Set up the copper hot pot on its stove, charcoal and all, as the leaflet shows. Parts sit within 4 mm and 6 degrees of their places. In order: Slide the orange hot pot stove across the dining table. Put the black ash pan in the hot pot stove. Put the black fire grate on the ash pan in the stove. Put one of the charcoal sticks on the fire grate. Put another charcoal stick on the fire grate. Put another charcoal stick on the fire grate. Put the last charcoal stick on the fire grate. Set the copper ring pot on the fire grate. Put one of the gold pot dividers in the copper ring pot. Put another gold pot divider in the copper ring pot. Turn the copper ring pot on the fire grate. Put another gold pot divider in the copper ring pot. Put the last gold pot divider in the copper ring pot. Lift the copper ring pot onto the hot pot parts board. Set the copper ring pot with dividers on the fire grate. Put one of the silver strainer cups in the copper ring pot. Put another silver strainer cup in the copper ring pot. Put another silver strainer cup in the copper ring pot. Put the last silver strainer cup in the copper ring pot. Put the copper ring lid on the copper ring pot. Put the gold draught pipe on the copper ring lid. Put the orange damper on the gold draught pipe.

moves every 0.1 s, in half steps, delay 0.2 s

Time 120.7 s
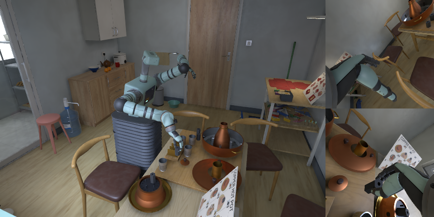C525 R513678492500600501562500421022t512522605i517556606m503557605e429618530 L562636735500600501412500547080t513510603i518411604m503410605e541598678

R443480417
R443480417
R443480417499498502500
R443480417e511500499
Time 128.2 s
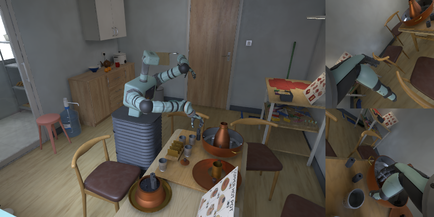C525 R560682577499600500596501526038t512514605i518565605m503565605e475625539 L563636735500600501412500547080t513510603i518411604m503410605e541598678

R507530518
R499520507
R499504502500500500500
hold
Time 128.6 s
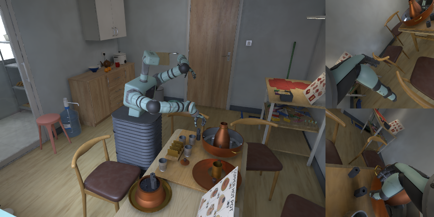C525 R565689585500600500594500533038t512514605i518565605m503565605e480629542 L563636735500600501412500547080t513510603i518411604m503410605e541598678

R497496500
hold
hold
R497498498
hold
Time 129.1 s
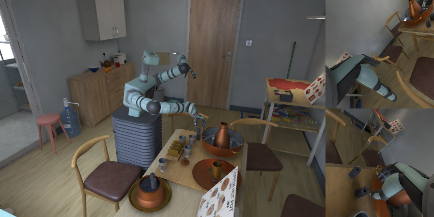C525 R565689584500600500594500533038t512514605i518565605m503565605e480629542 L563636735500600501412500547080t513510603i518411604m503410605e541598678

hold
hold
Re501522498
Re496550495
Re494570495
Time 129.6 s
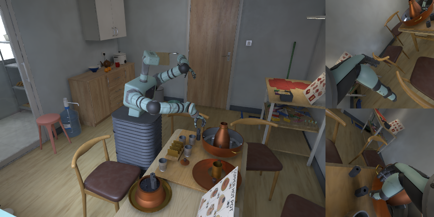C525 R565689584500600500594500533038t512514605i518565605m503565605e480630541 L563636735500600500412500547080t513510603i518411604m503410605e541598678

Re494580501
Re497584508
Re499584514
R497498500e501584521
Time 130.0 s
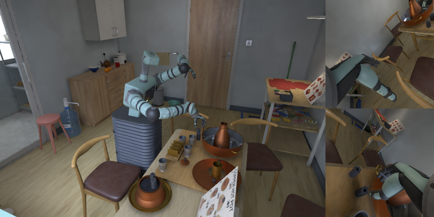C525 R565689584500600500594500533038t512514605i518565605m503565605e479646541 L563636735500600501412500547080t513510603i518411604m503410605e541598678

Re504584531
Re507584541
Re510582549
Re510564546
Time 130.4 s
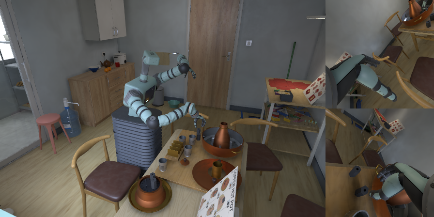C525 R565689584500600500594500533038t512514605i518565605m503565605e479665547 L563636735500600501412500547080t513510603i518411604m503410605e541598678

R499498502
hold
hold
hold
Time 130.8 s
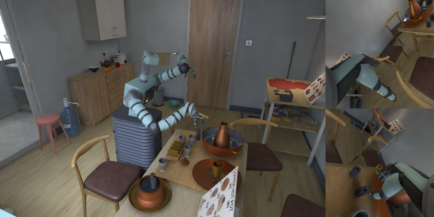C525 R565689584500600500594500533038t512514605i518565605m503565605e480673552 L563636735500600500412500547080t513510603i518411604m503410605e541598678

R497512500500498500500
R497528500
R497540500501498498500
R497546500
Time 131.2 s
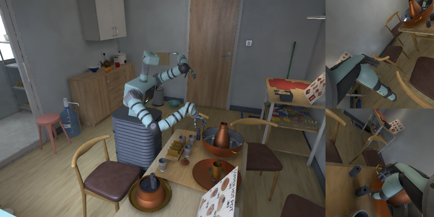C525 R565693584500600500594500534038t512514605i518565605m503565605e479674553 L563636735500600501412500547080t513510603i518411604m503410605e541598678

R497546500
R497546500
R497538500
R499528502e496518515
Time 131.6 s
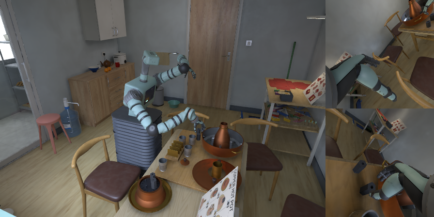C525 R565704584500600501594500534038t512514605i518565605m503565605e476680555 L563636735500600501412500547080t513510603i518411604m503410605e541598678

R499514502e500512513
R497502500
hold
hold
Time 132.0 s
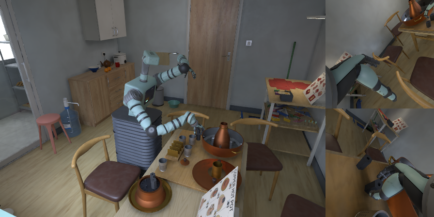C525 R565708584500600500594500534038t512514605i518565605m503565605e475682556 L563636735500600500412500547080t513510603i518411604m503410605e541598678

Rt500503500i500498500m500498500
Rt500506500i500496500m500495500
hold
Rt500505500i500496500m500495500
Rt500504500i500496500m500495500
Rt500504500i500496500m500495500
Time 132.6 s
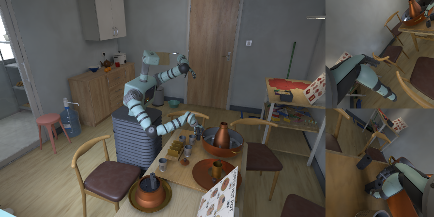C525 R565708584500600500594500534029t512519605i518561605m503560605e475682556 L563636735500600501412500547080t513510603i518411604m503410605e541598678

Rt500500499i500496500m501500500
Ri500496501m500501500
Rt500504499i500499500m500498499
Rt501511498i500497499m500496499
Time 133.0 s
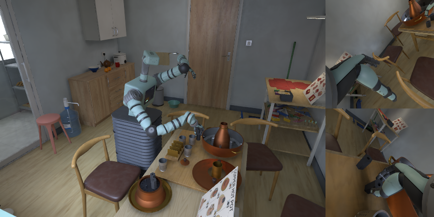C525 R565708584500600500594500534025t513520604i518557606m504558605e475682556 L563636735500600501412500547080t513510603i518411604m503410605e541598678

Rt501516497i500494498m500494499
Ri500493498
Ri499492498m500494498
hold
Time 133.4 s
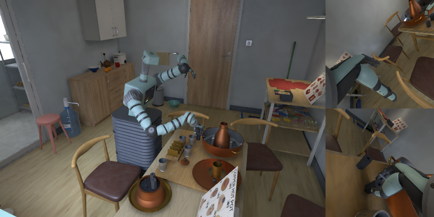C525 R565708584500600500594500534022t513523604i518558605m503557606e475682556 L563636735500600501412500547080t513510603i518411604m503410605e541598678

Rt500508498i499495498m500495498
hold
hold
R497474500t500509498i500495499m501496499
